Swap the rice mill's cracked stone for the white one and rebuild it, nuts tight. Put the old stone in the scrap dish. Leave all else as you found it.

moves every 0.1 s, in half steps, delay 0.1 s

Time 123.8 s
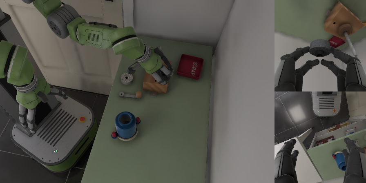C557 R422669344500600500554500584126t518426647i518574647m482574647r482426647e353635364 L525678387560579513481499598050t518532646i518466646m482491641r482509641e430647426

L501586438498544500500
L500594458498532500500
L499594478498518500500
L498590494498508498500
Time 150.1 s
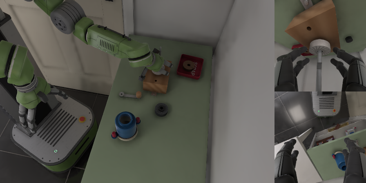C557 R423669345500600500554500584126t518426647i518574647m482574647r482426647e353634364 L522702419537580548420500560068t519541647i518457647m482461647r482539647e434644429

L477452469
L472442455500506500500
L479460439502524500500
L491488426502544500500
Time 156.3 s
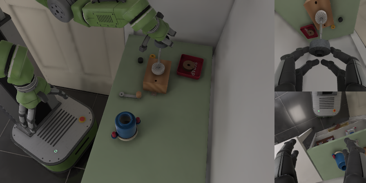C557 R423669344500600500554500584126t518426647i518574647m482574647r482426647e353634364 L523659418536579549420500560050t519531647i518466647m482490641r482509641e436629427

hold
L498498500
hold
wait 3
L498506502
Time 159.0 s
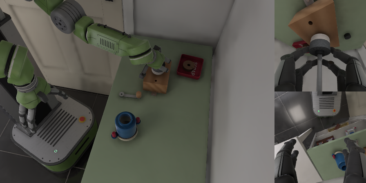C557 R422669345500600500554500584126t518426647i518574647m482574647r482426647e353634364 L522697419536579550420500559050t519531647i518466647m482490641r482509641e434644428

hold
Lt500491498i500514498
Lt500499500i500501500
Lt500501500i500499500m500499500r500501500
Lt500501500i500499500m500498500r500502500
Lt500502500i500499500m500497500r500503500
Lt500503500i500498500m500496501r500504501
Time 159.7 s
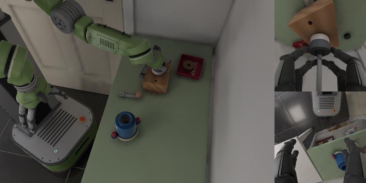C557 R422669344500600500554500584126t518426647i518574647m482574647r482426647e353634364 L522697419536579549420500559054t519533647i518463647m482489641r482511641e434644429

Lt500508499i500492499m500483503r500517503
Lt500510499i500490499m500475504r500525504
Lt500506500i500493500m500477504r500523504
Lt500501500i500498500m500485502r500515502
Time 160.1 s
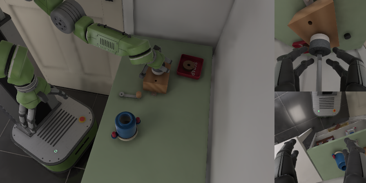C557 R423669345500600500554500584126t518426647i518574647m482574647r482426647e353634364 L522697419536579549420500559071t519542646i518456646m482471645r482529645e434644429

L498496500i500502500m500492501r500508501
L498484500i500504500
L498466500t500497500i500503500m500503500r500497500
L500438500t500492500i500507500m500510500r500490500
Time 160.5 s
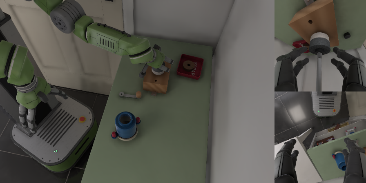C557 R423669344500600500554500584126t518426647i518574647m482574647r482426647e353634364 L522695419536579549420500559069t519542647i518457647m482460647r482540646e434643429

L500418504498498502500t500488500i500511500m500511500r500489500
L497418518494496506500t500490500i500512500m500505500r500495500
L496434536486494509500t500495500i500505500m500504500r500496500
L497468558477492517500t500497500i500505500
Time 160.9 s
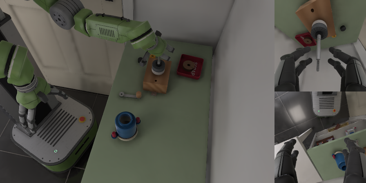C557 R422669344500600500554500584126t518426647i518574647m482574647r482426647e353634364 L522680421534582547419500558047t519530647i518468647m482469647r482531647e435639429

L497502572471490521500t500497499i500504499m500505499r500495499
L496526578469490523500t500492498i500511497m500512497r500489497
L496534580467490521500t500499500i500501500m500501500r500499500
L494536578465490520500t500502501i500499501m500497501r500503501
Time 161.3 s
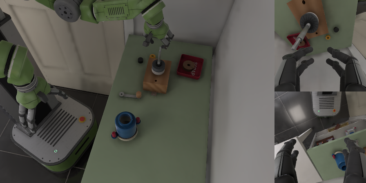C557 R422669345500600500554500584126t518426647i518574647m482574647r482426647e353634364 L521681436518594529415500553034t519524645i518475645m482477645r482523645e437637437

L493540576467490521500
L493548570469490517500
L495560560473492513500t500501500
L496576540484496509500
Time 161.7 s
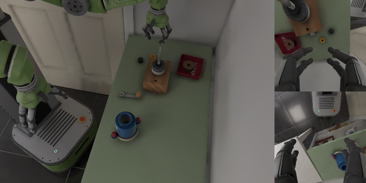C557 R423669345500600500554500584126t518426647i518574647m482574647r482426647e353634364 L520692451503600506411500546040t519528647i518472646m482472647r482528646e441638447

L495584518492498504500
L496580504
L496570500
L498554498
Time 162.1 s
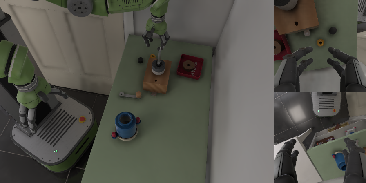C557 R423669345500600500554500584126t518426647i518574647m482574647r482426647e353634364 L519709455499600500411500545040t519528647i518472646m482472647r482528646e443643451

L498538500
L498518500
L496506500
Le504486500
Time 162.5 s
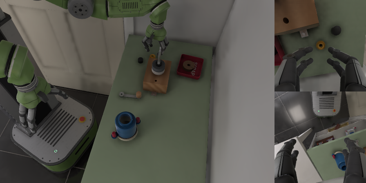C557 R423669345500600500554500584126t518426647i518574647m482574647r482426647e353634364 L519716455500600500411500545040t519528647i518472646m482472647r482528646e443645451

hold
hold
L498496500500500500500
hold
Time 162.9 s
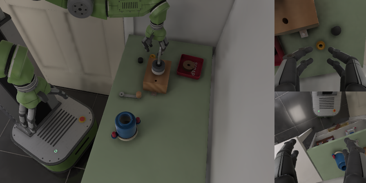C557 R423669345500600500554500584126t518426647i518574647m482574647r482426647e353634364 L519717454500600500411500545040t519528647i518472646m482472647r482528646e443644451

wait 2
L498506500
L498516500
L496524500
L496528500
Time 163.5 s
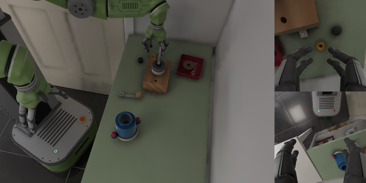C557 R423669345500600500554500584126t518426647i518574647m482574647r482426647e353634364 L519718455500600500411500545040t519528647i518472646m482472647r482528646e443645451

L498524500
L498518500t500497500i500502500m500503500r500498500
Lt500492500i500508500m500508500r500492500
L496502498500498500500t500488500i500512500m500512500r500488500
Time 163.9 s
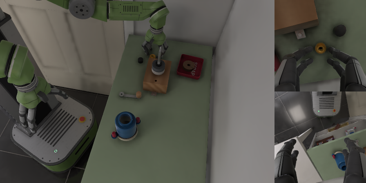C557 R423669345500600500554500584126t518426647i518574647m482574647r482426647e353634364 L519724455500600500411500545039t519528647i518472646m482472647r482528646e444646451

Lt500488500i500512500m500512500r500488500
Lt500499500i500501500m500505500r500495500
Lt500496498i500508497m500503498r500497498
L498500500t500491496i500515494m500508496r500493496
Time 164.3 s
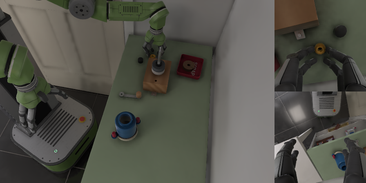C557 R422669345500600500554500584126t518426647i518574647m482574647r482426647e353634364 L519724454500600500410500544027t519520648i518478648m482485647r482516646e444646451

Lt500488495i500518493m500511494r500489495
Lm500509496
Lt500486495i500519493m500507497r500493497
Lm500504499
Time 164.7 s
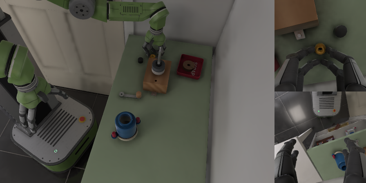C557 R423669345500600500554500584126t518426647i518574647m482574647r482426647e353634364 L519724454499600500410500544025t519520647i518479646m482493642r482507642e444646451

Lr500496499
hold
L498496500
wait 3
L498484500
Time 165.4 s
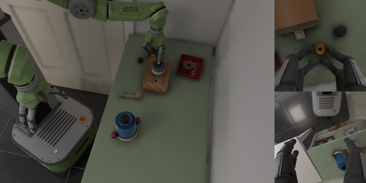C557 R423669345500600500554500584126t518426647i518574647m482574647r482426647e353634364 L519724454500600500410500544025t519520647i518479646m482494642r482507642e444646451

L498466500
L498444500
L498426500
L496418498
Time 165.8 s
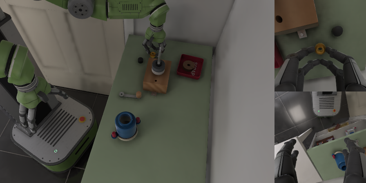C557 R423669345500600500554500584126t518426647i518574647m482574647r482426647e353634364 L519718455500600500410500544025t519520647i518479646m482494642r482507642e443645451

L498416498
L498414496500498500500
L498412490500494500500
L499412476500488502500
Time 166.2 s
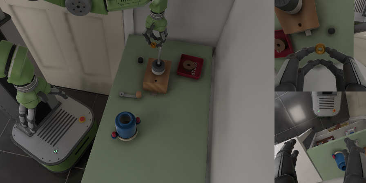C557 R423669345500600500554500584126t518426647i518574647m482574647r482426647e353634364 L519700454500600500410500544025t519520647i518479646m482494642r482507642e442641450

L500412464500480502500
L500416452500474502500
L501422440500468500500
L499432430500464500500
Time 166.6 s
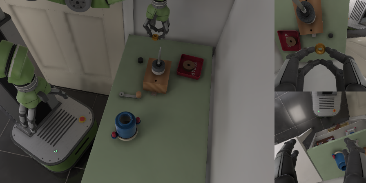C557 R423669345500600500554500584126t518426647i518574647m482574647r482426647e353634364 L519682447500600500405500531025t519520647i518479646m482494642r482507642e444635448

L499440424500460502500
L500446422500458502500
L499448424500460500500
L499460438500466500500
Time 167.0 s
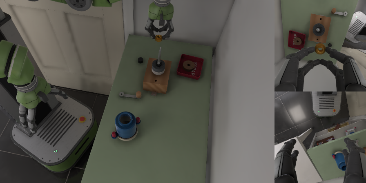C557 R423669345500600500554500584126t518426647i518574647m482574647r482426647e353634364 L520669431500600500400500502025t519520647i518479646m482494642r482507642e447629442

L498474454498474500500
L497496474498486500500
L496514490
L498514500
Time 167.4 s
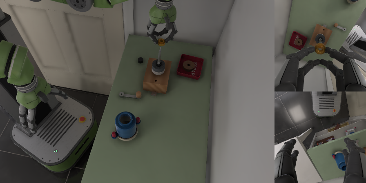C557 R423669344500600500554500584126t518426647i518574647m482574647r482426647e353634364 L520664421500600500402500483025t519520647i518479646m482494642r482507642e449626437

hold
hold
hold
hold
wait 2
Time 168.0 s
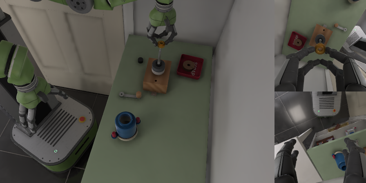C557 R423669345500600500554500584126t518426647i518574647m482574647r482426647e353634364 L520666421500600500402500483025t519520647i518479646m482494642r482507642e449628437

L496506502498500498500
L496516502
L496524502t500487496i500518494m500503499r500498499
L498528500
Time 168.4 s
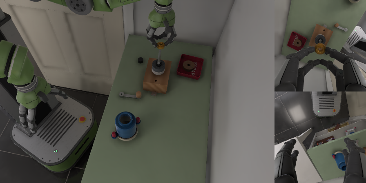C557 R423669345500600500554500584126t518426647i518574647m482574647r482426647e353634364 L520668421500600499402500483025t519520647i518479646m482494642r482507642e448630438

L498530500
L498532500
L496538500
L496546500
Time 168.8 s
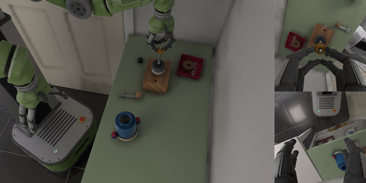C557 R423669345500600500554500584126t518426647i518574647m482574647r482426647e353634364 L520675421500600499402500483025t519520647i518479647m482494642r482507643e448634438

L496552500498500500500
L498554500
L498546500
L498534500
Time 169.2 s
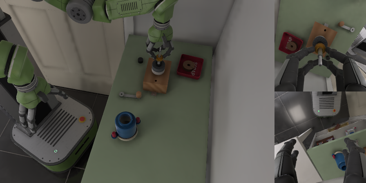C557 R423669345500600500554500584126t518426647i518574647m482574647r482426647e353634364 L520687421500600499402500483025t519520647i518479647m482494642r482507643e447640438

L496522500
L496514500
L498508502
hold
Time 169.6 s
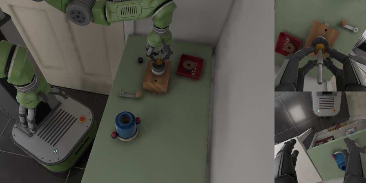C557 R423669345500600500554500584126t518426647i518574647m482574647r482426647e353634364 L520692421500600498402500483025t519520647i518479647m482494642r482507643e446643439

hold
hold
L502500500500524500500
L506500500500550498500
L512500499500580498500
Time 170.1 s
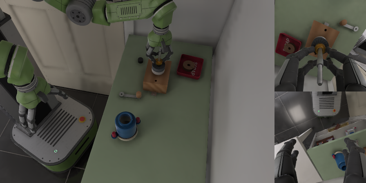C557 R422669345500600500554500584126t518426647i518574647m482574647r482426647e353634364 L520692421500600498401500490025t519520647i518479647m482494642r482507643e446643439

L514500495500602500500
L514500491502612500500
L513500489500614500500
L509500486500614500500
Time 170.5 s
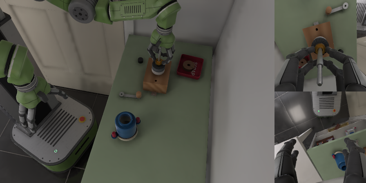C557 R422669345500600500554500584126t518426647i518574647m482574647r482426647e353634364 L523692420499600499417500556025t519520647i518479647m482494642r482507643e449639438

L505500484500614498500
L501500482500614498500
L497500482500614500500
L493500482500614500500
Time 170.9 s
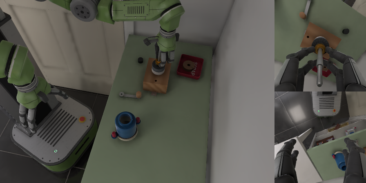C557 R423669345500600500554500584126t518426647i518574647m482574647r482426647e353634364 L525692417499600500488500599025t519520647i518479647m482494642r482507643e451636436

L491500484500614500500
L487500485500616500500
L483500487500614500500
L480502491500614500500
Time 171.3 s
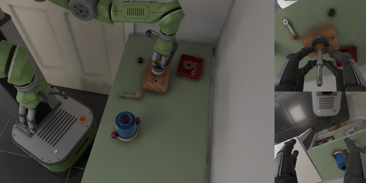C557 R423669345500600500554500584126t518426647i518574647m482574647r482426647e353634364 L524692413498600501567500575025t519520647i518479647m482494642r482507643e451633434

L478502495500614500500
L478500499500616500500
L478500503500614500500
L480502507500614500500
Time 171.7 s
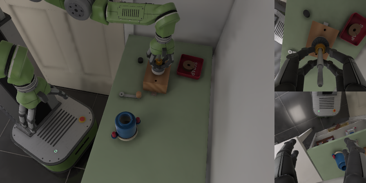C557 R422669344500600500554500584126t518426647i518574647m482574647r482426647e353634364 L521692411500600502600500499025t519520647i518479647m482494642r482507643e447632434

L481502511500614500500
L483500515500616500500
L487500517500614500500
L491500520500614500500
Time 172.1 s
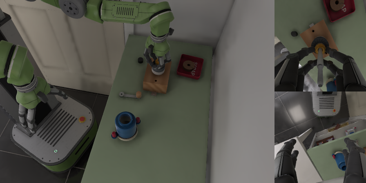C557 R422669344500600500554500584126t518426647i518574647m482574647r482426647e353634364 L517692413501600501565500424025t519520647i518479647m482494642r482507643e443631436

L495500520500614500500
L499500520500614500500
L501500520502610500500
L503500516502592500500
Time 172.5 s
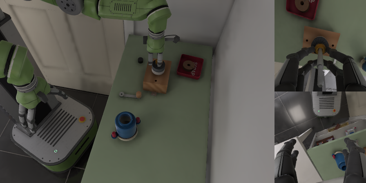C557 R422669345500600500554500584126t518426647i518574647m482574647r482426647e353634364 L516692417502600500486500401025t519520647i518479647m482494642r482507643e441629438

L503502512500566500500t500490496i500513496m500501499r500498499
L502500506500534500500t500497499i500505499m500501500r500499500
L500500502500506500500t500501500i500499500m500499500r500501500
L498500498500476500500t500501500m500499500
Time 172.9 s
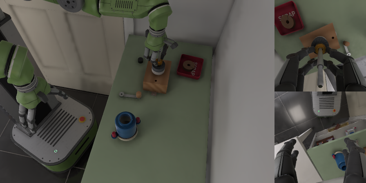C557 R422669344500600500554500584126t518426647i518574647m482574647r482426647e353634364 L517692419502600499439500421026t519521647i518479647m482493642r482507643e441627439

L494500494500450500500t500501500i500498500m500498500r500502500
L495500488500424500500t500501500i500497500m500497500r500503500
L495498486500400500500t500505499i500494500m500491501r500509501
L497496484500390500500t500505499m500487503r500513503
